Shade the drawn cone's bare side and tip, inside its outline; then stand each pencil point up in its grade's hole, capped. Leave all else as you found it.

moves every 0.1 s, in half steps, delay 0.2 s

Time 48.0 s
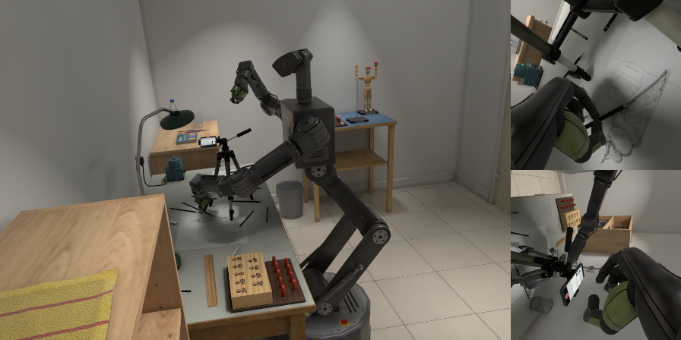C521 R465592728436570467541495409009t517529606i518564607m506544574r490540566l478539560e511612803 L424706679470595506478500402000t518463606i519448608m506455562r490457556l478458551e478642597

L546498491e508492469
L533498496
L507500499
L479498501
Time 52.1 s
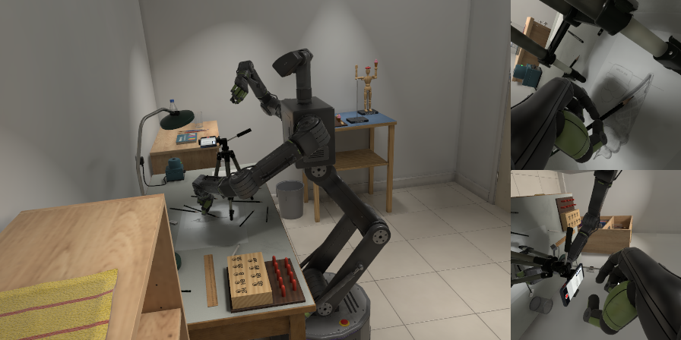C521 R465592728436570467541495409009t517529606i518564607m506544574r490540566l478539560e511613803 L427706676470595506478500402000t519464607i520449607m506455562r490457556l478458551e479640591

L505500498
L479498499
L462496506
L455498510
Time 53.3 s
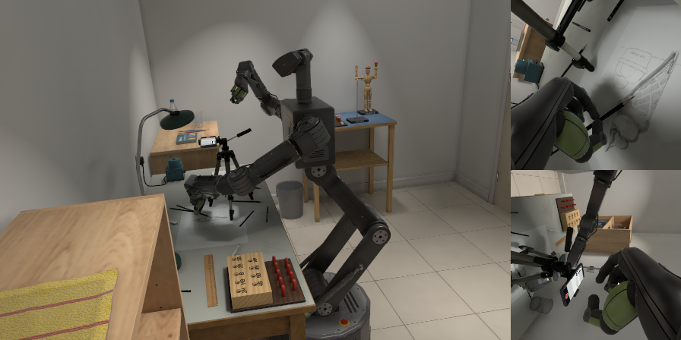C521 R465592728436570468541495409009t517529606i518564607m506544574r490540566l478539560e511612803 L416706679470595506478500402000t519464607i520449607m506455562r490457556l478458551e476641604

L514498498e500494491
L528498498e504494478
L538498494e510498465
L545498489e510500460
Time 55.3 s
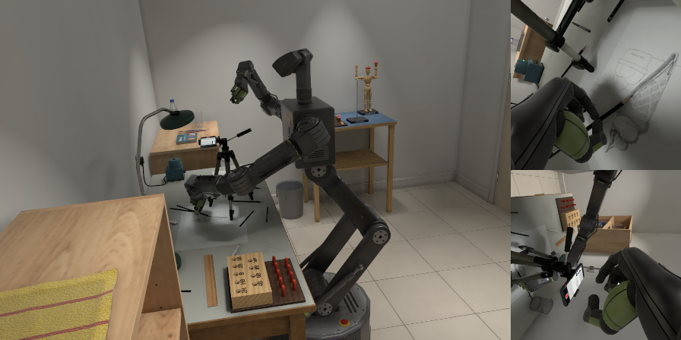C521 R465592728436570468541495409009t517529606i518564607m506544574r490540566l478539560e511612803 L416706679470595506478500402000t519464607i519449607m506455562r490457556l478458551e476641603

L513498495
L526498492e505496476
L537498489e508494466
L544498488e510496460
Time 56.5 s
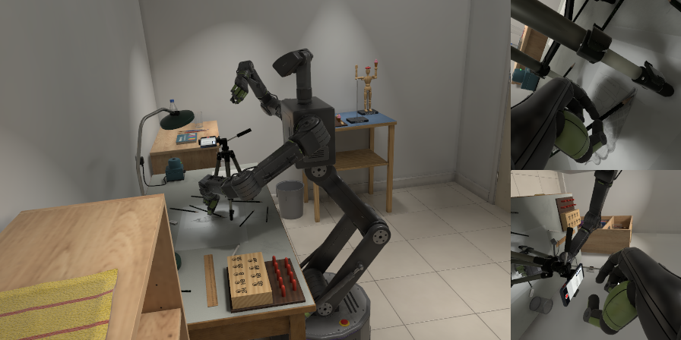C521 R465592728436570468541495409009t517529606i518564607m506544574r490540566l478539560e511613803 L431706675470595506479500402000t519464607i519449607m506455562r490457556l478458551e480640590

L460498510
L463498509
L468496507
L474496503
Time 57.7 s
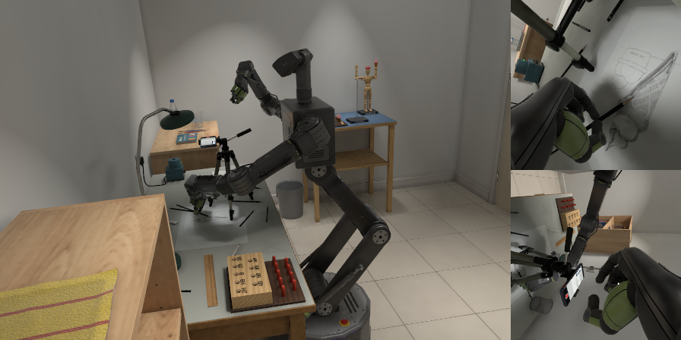C521 R465592728436570468541495409009t517529606i518564607m506544574r490540566l478539560e511612803 L416706678470595506478500402000t518464607i519448607m506455562r490457556l478458551e476641602

L538496490
L541498489
L541498489
L537500491
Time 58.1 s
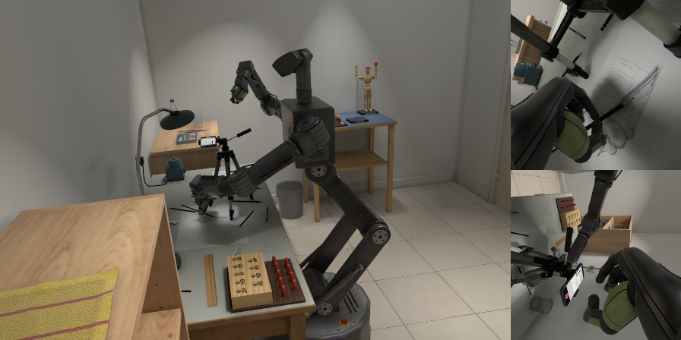C521 R465592728436570468541495409009t517529606i518564607m506544574r490540566l478539560e511613803 L423706676470595506478500402000t518464607i519448608m506455562r490457556l478458551e478640594

L528498493
L499498497
L471498504
L455498510
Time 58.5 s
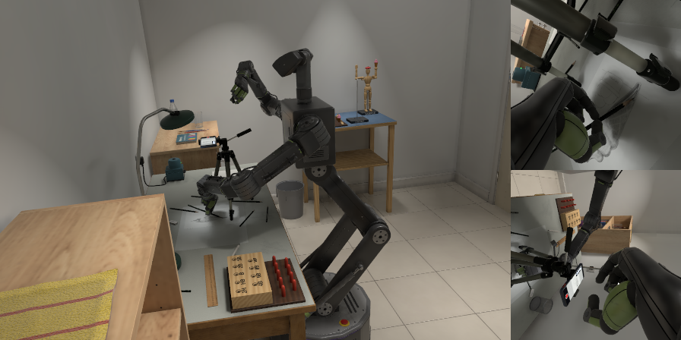C521 R465592728436570468541495409009t517529606i518564607m506544574r490540566l478539560e511613803 L430706675470595506478500402000t518464607i519448608m506455562r490457556l478458551e479640591

L453498511
L458498509
L469498505
L498496499
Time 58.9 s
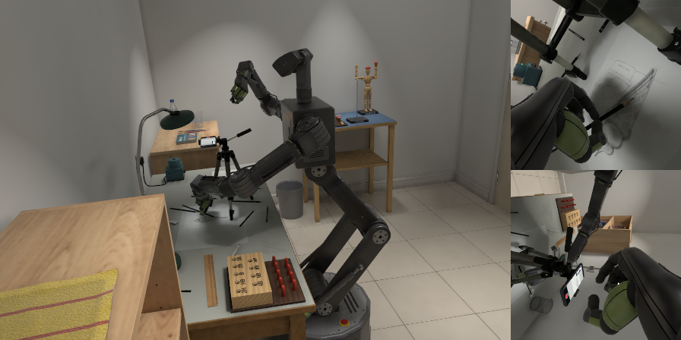C521 R465592728437570468541495409009t517529606i518564607m506544574r490540566l478539560e511613803 L421706677471595506478500402000t518464607i519448608m506455562r490457556l478458551e477641597

L526496492e503494475
L543498485e508494460
L547498485e513496460
L544498488
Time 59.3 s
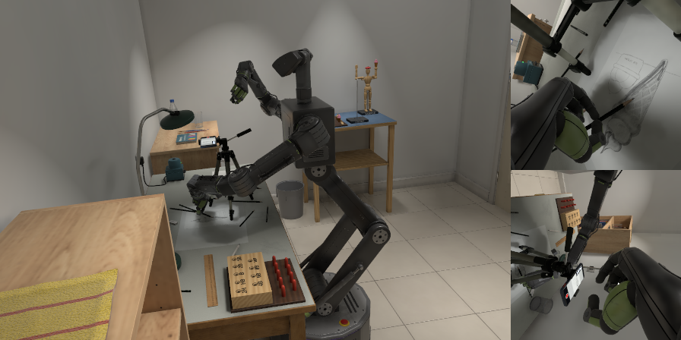C521 R465592728437570467541495409009t517529606i518564607m506544574r490540566l478539560e511612803 L421706677470595506478500402000t518464607i519448608m506455562r490457556l478458551e477640596

L535500492
L520498496
hold
hold
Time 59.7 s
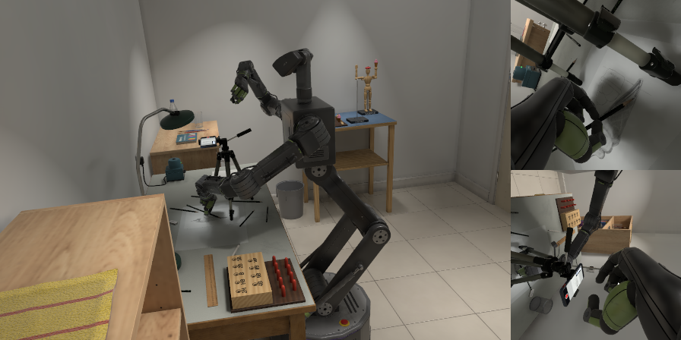C521 R465592728436570468541495409009t517529606i518564607m506544574r490540566l478539560e511613803 L428706675470595506479500402000t518464607i519448608m506455562r490457556l478458551e479640591

hold
L489498504
L475498510
L465498512
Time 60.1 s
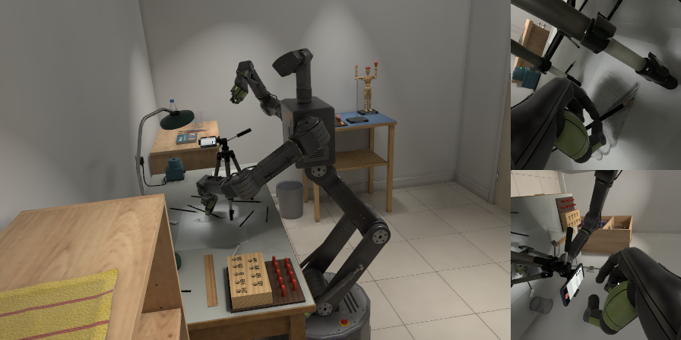C521 R465592728436570468541495409009t517529606i518564607m506544574r490540566l478539560e511613803 L428706675470595506478500402000t518464607i519448608m506455562r490457556l478458551e479640591

L461498512
L463498509
L471498504
L496498498
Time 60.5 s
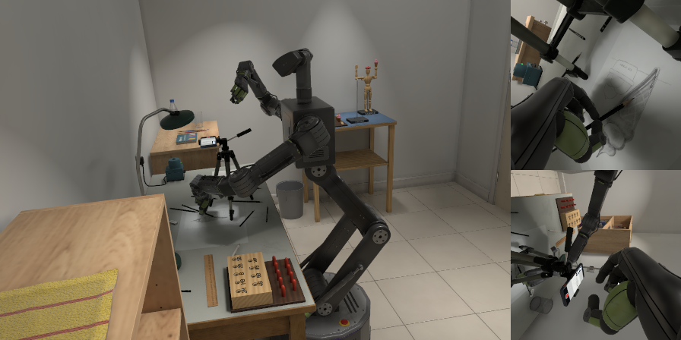C521 R465592728436570468541495409009t517529606i518564607m506544574r490540566l478539560e511613803 L420706678471595506478500402000t518464607i519448608m506455562r490457556l478458551e476640599

L521496493t499489493i503512491
L537498489
L542498487e508494464
L539498488
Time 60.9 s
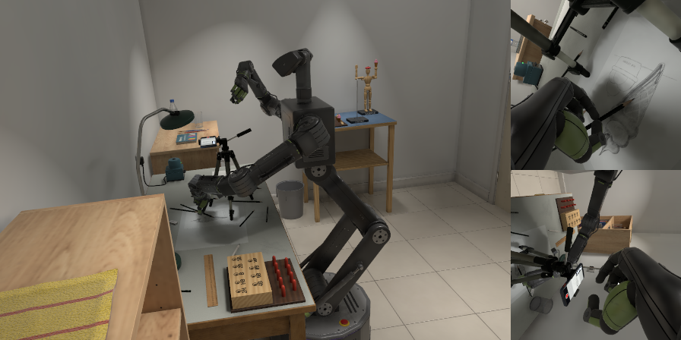C521 R465592728436570467541495409009t517529606i518564607m506544574r490540566l478539560e511613803 L421706677470595506478500402000t517464607i519448608m506455562r490457556l478458551e477640598

L530498492
L507498499
L485498504
L470498508
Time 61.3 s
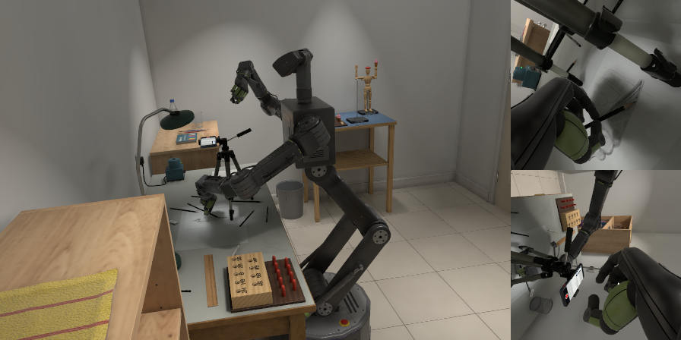C521 R465592728436570468541495409009t517529606i518564607m506544574r490540566l478539560e511613803 L428706675470595506479500402000t517464606i519448608m506455562r490457556l478458551e479640592

L464498509
L465498508
L473498505
L486496502
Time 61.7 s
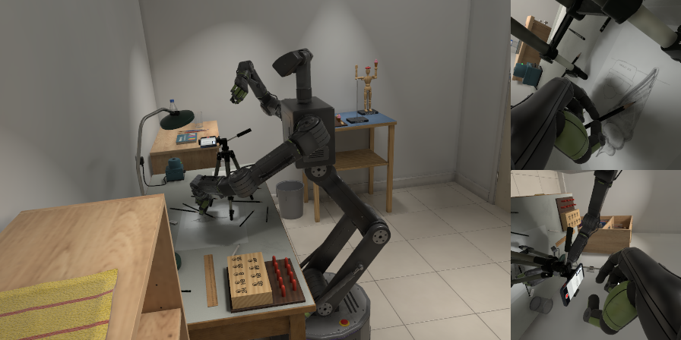C521 R465592728437570468541495409009t517529606i518564607m506544574r490540566l478539560e511613803 L420706677470595506478500402000t517464606i519448608m506455562r490457556l478458551e476640599

hold
hold
hold
L516498503
L531498506
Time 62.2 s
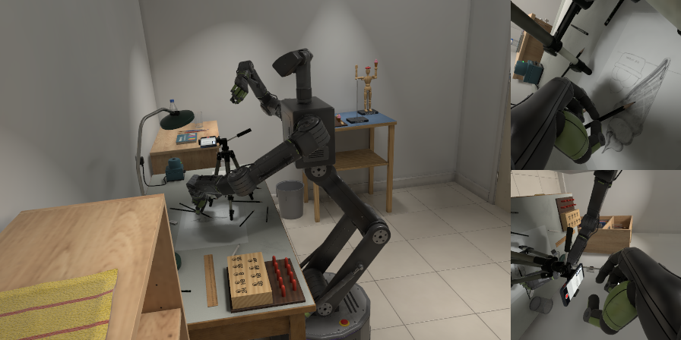C521 R465592728436570468541495409009t517529606i518564607m506544574r490540566l478539560e511613803 L418706678470595506478500402000t517464606i519448608m506455562r490457556l478458551e476640600

L541498498
L545498490e508492466
L543498490
L531498491
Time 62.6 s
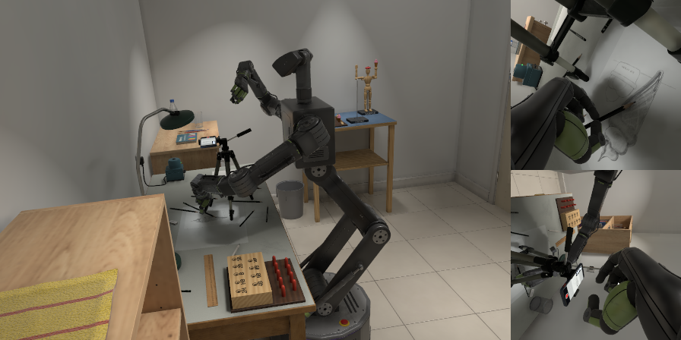C521 R465592728436570467541495409009t517529606i518564607m506544574r490540566l478539560e511613803 L425706678470595506478500402000t517464606i519448608m506455562r490457556l478458551e477640595

L508500497
L482498505
L463496511
L456498512
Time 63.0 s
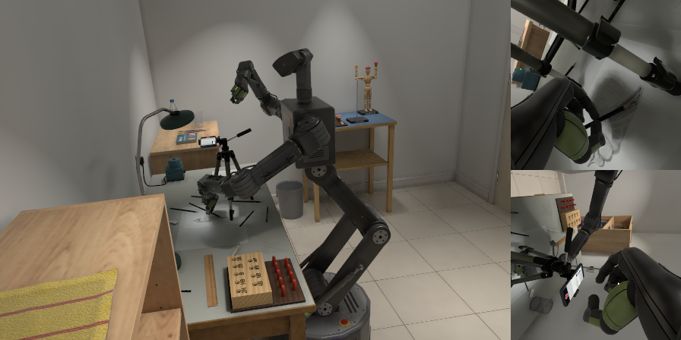C521 R465592728436570468541495409009t517529606i518564607m506544574r490540566l478539560e511613803 L429706677470595506478500402000t517464606i519448608m506455562r490457556l478458551e478639592

L458498509
L468498507
L495496502
L523498493
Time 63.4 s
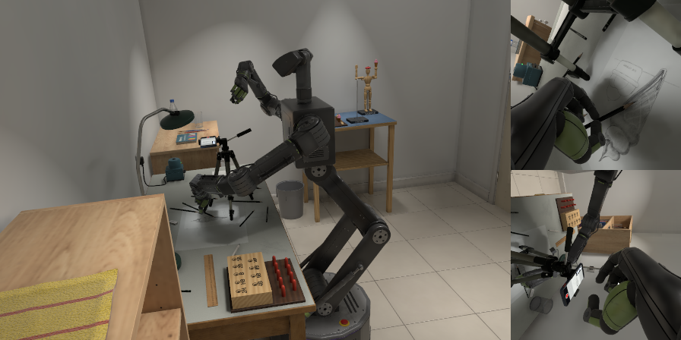C521 R465592728437570468541495409009t517529606i518564607m506544574r490540566l478539560e511613803 L420706679471595506478500402000t517464606i519448608m506455562r490457556l478458551e476640600

L544498488
L552498485e510494456
L548498488
L537498491
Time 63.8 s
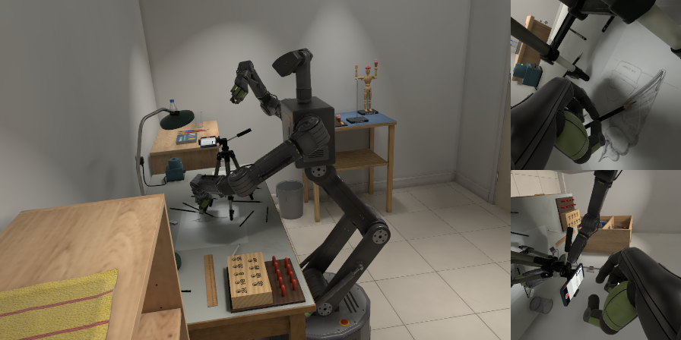C521 R465592728436570467541495409009t517529606i518564607m506544574r490540566l478539560e511613803 L423706679470595506478500402000t517464606i519448608m506455562r490457556l478458551e477640597

L522498495
hold
hold
Lt501489494
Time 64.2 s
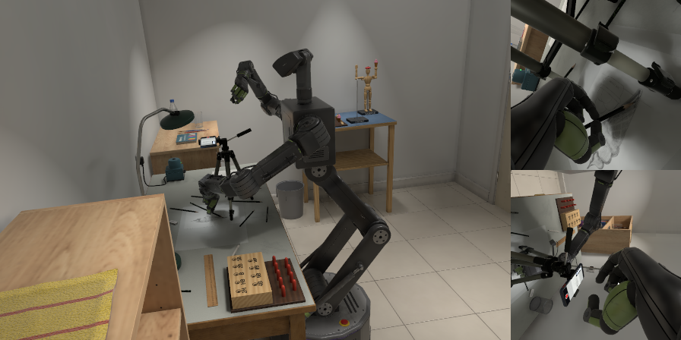C521 R465592728436570468541495409009t517529606i518564607m506544574r490540566l478539560e511612803 L431706677470595506478500402000t517464606i519448608m506455562r490457556l478458551e479639591

hold
L495498502
L485498504
L472498507
L463498509
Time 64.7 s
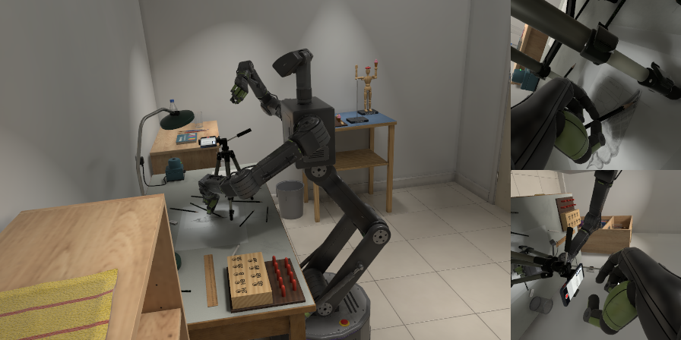C521 R465592728436570468541495409009t517529606i518564607m506544574r490540566l478539560e511612803 L430706677470595506478500402000t517464606i519448608m506455562r490457556l478458551e478639592

L460496510
L463496509
L468496507
L476498504
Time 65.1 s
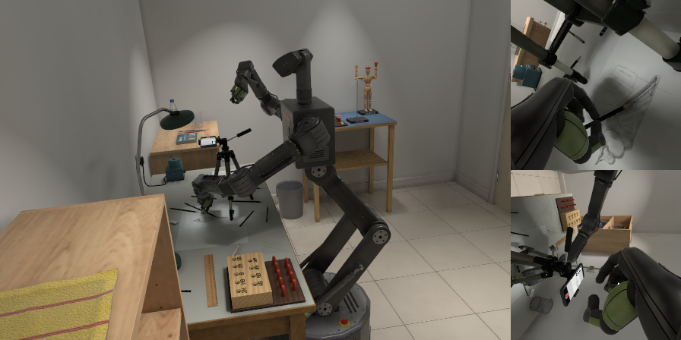C521 R465592728436570468541495409009t517529606i518564607m506544574r490540566l478539560e511612803 L422706679470595506478500402000t517464606i519448608m506455562r490457556l478458551e476640600

L487498500
hold
hold
hold
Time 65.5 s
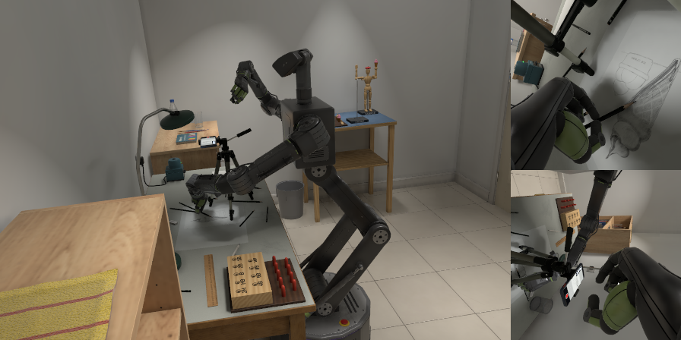C521 R465592728436570468541495409009t517529606i518564607m506544574r490540566l478539560e511612804 L417706681470595506478500402000t517464606i519448608m506455562r490457556l478458551e475640603

L501484498
L505472498
L525472499e499480475
L545480499
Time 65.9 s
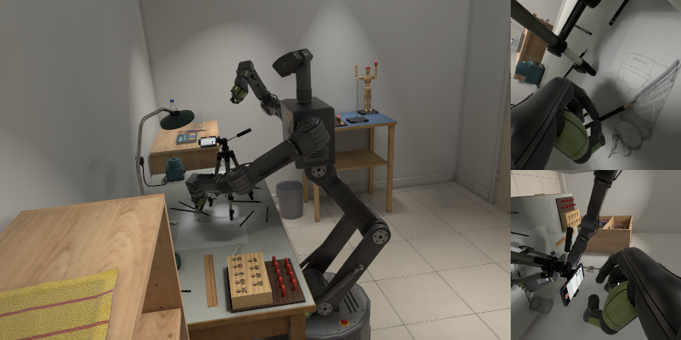C521 R465592728436570468541495409009t517529606i518564607m506544574r490540566l478539560e511612804 L417703680470595506478500402000t517464606i519448608m506455562r490457556l478458551e475639602

L554484499
L554490499
L534494499
hold
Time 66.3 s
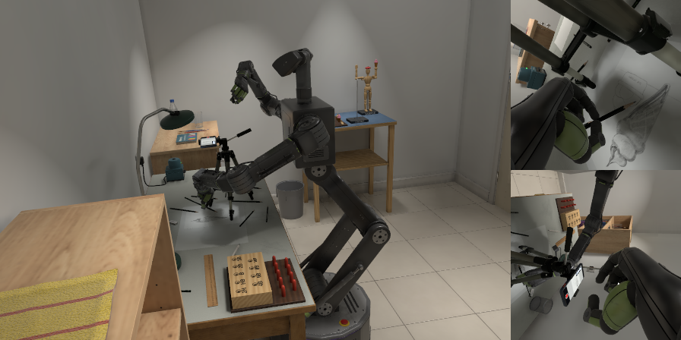C521 R465592728436570468541495409009t517529606i518564607m506544574r490540566l478539560e511613803 L426700680470595506478500402000t517464606i519448608m506455562r490457556l478458551e476636596

L503498499
hold
L496498498
L471504495
